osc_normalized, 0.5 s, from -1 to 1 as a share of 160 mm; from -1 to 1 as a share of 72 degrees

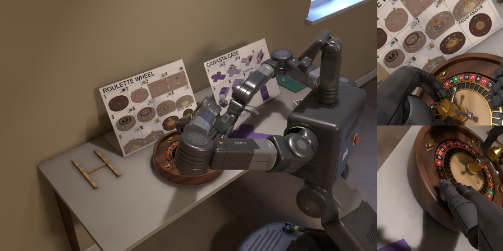R 388 27 818, -7 -16 -99, 38 91 -17, 30, tips 56 104 75, 27 143 97, 4 154 99, -18 145 97, -40 123 85. L 465 186 903, 0 0 -100, -98 18 0, 33, tips 16 -23 124, 24 -71 125, 6 -71 126, -10 -41 59, -22 -41 53. Base. Camera -211 1104 1824, 48 -64 -60, -80 -60 1

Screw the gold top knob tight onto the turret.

[0.001, -0.003, -0.001, 0.000, 0.000, 0.000, 0.37, 0.000, 0.000, 0.000, 0.006, 0.001, -0.003, 0.000, -0.007, 0.017, 0.000, 0.003, 0.003, 0.000, 0.000, 0.000, 0.001, -0.003, 0.006, 0.001, 0.000, 0.770, 0.26, -0.007, -0.003, 0.000, 0.000, 0.000, 0.000, 0.000, 0.000, 0.000, 0.001, 0.000, 0.014, 0.003, 0.010, 0.030, 0.000, 0.000, 0.000]
